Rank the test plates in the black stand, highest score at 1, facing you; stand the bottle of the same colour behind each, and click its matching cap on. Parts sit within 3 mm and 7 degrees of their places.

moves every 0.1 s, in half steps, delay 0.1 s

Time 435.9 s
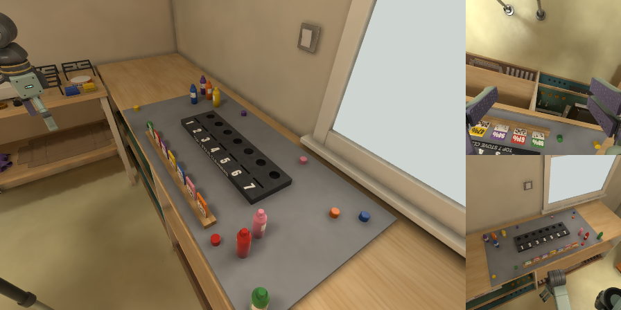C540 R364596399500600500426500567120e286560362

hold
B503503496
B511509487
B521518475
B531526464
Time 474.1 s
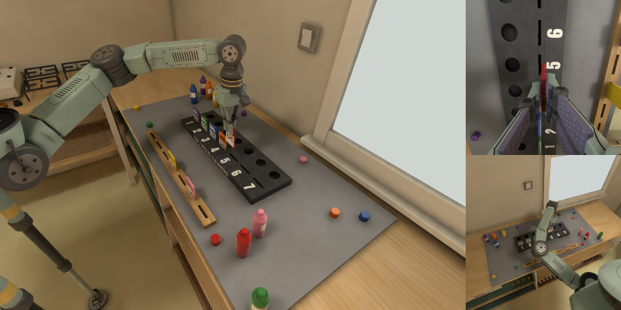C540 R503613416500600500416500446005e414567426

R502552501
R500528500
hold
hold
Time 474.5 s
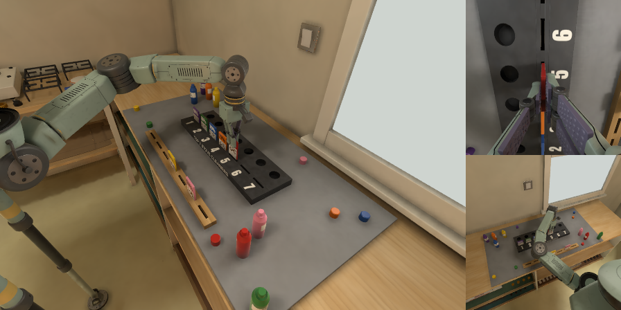C540 R503623416500600500416500446005e414570428

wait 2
R500504500
R502508501
R502512501
R500514500
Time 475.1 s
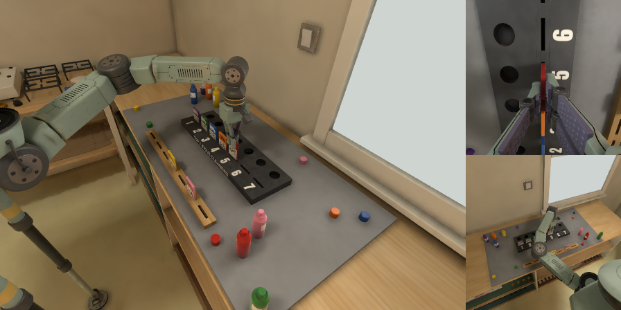C540 R504624416500600500416500446005e414571428

R498518499
R498522499
R500520500
R500516500
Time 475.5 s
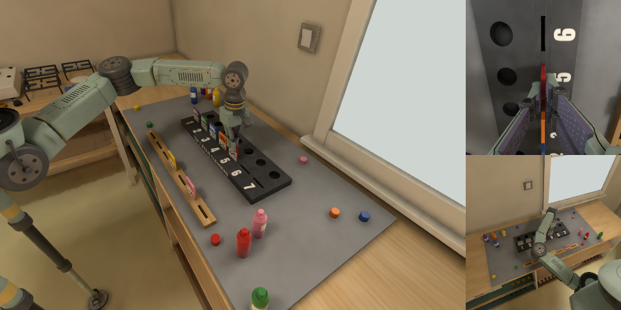C540 R504628416500600500416500446005e414573428

R500508500
hold
hold
R500502500500500500510
R500502500500500500506
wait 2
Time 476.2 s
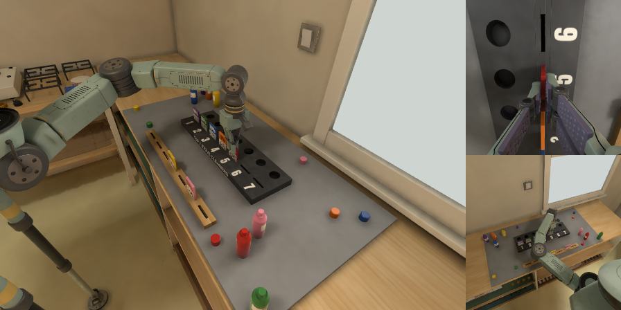C540 R504629416500600500416500446005e414574428

hold
hold
hold
hold
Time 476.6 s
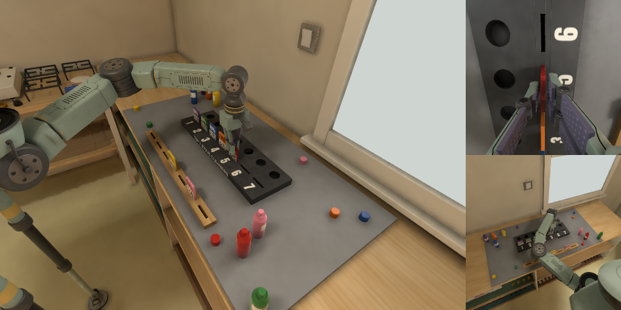C540 R504630416500600500416500446012e414574429

hold
hold
R502468501
R499440497500500500508
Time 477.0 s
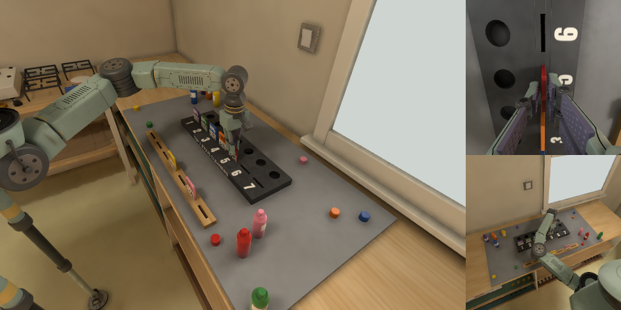C540 R504628416500600500416500446012e414573428

R485438481
R467460460
R451480436
R440490418
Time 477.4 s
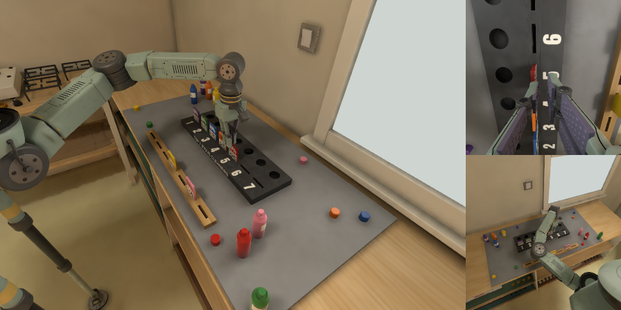C540 R498618408501600500416500446012e410567429

R434498411
R432502411
R430504410
R433506413
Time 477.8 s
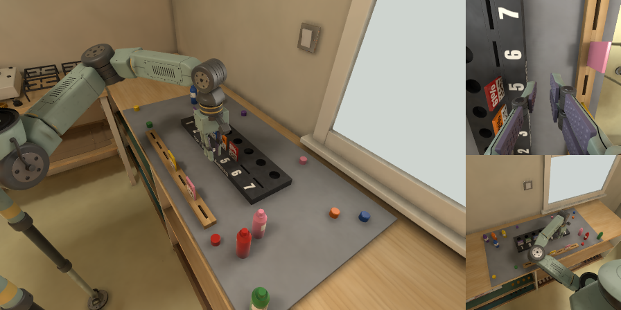C540 R484618390501600501416501446020e403564430

R437508417
R446510426499498502500
R458514442
R472516464
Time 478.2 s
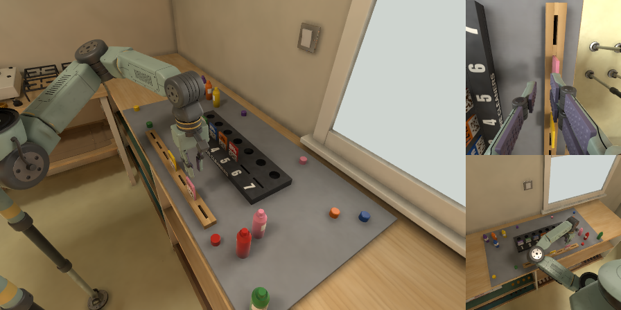C540 R472621375500600501416501446020e401561430

R487512483
hold
hold
R500500500
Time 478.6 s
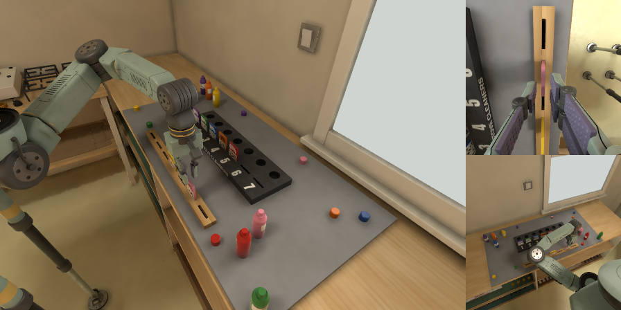C540 R471622372500600500416500445020e401562430

hold
hold
hold
R501522498
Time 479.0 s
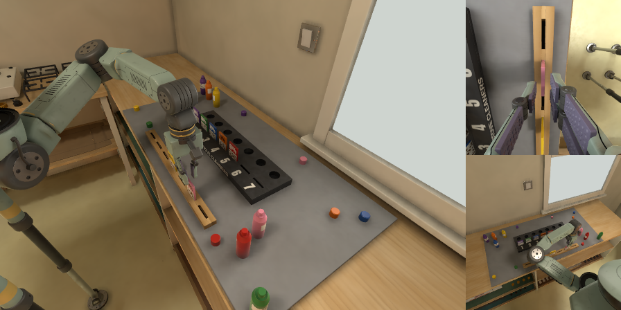C540 R470622372500600500416500446020e401562430

R503542499
R502546501
R500536500500500500480
R498522499
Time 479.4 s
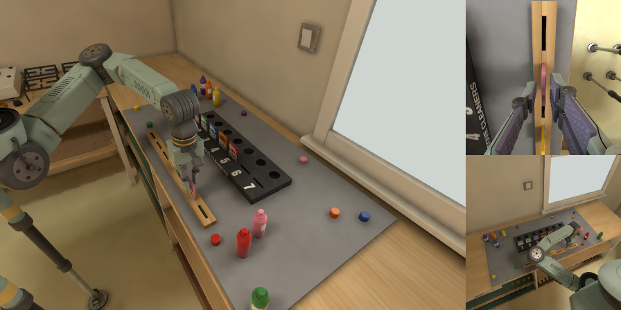C540 R471630372500600500416500446020e402565431

R500510500
hold
R500500500
hold
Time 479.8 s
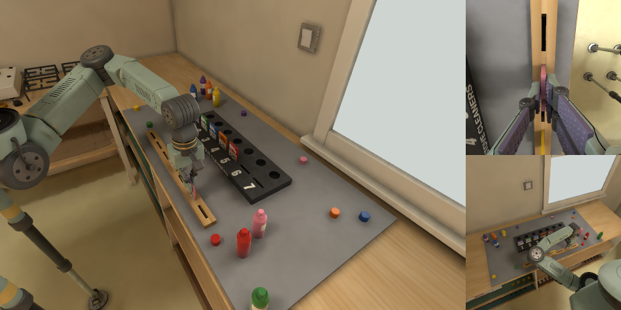C540 R471632372500600500416500446005e402566431

hold
hold
hold
R500476500
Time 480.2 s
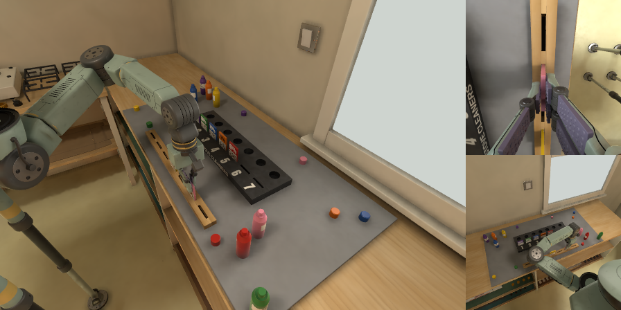C540 R471632372500600500416500446005e402566431

R504452501
R526446517
R552456534
R573474547
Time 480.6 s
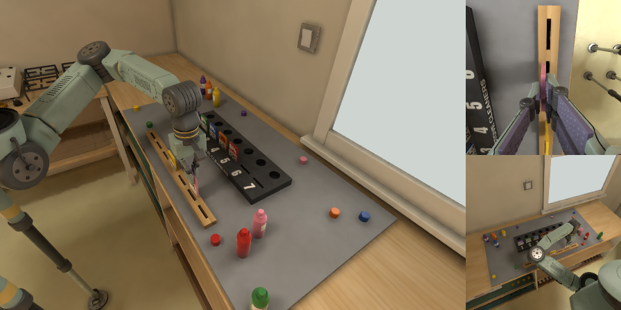C540 R476622376500600500416500446005e404563430

R583484554
R587490557
R590492559
R590494560
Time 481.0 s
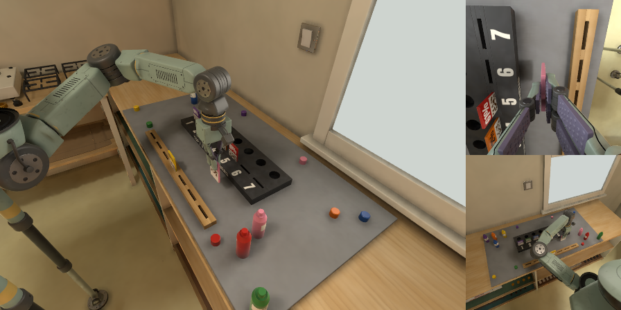C540 R493619387499600500416499446005e413564426

R590496559
R583502554501502498500
R573508547
R548520532
